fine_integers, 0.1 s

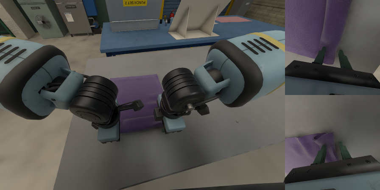R 405 -92 18, 13 1 -99, -99 -10 -13, 41. L 388 81 19, 13 1 -99, -99 -9 -13, 41. Base. Head -3 48. Camera 230 -4 379, 67 -3 -74, -5 -100 0
40526,-9219,1837,-22597,20327,-1400,4078,38796,8149,1851,-22400,20525,-1342,4147,0,0,0,-520,8398

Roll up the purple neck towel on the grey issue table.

40616,-9229,1622,-22573,20302,-1453,77,38894,8203,1650,-22354,20479,-1449,149,-2,-16,0,-528,8398
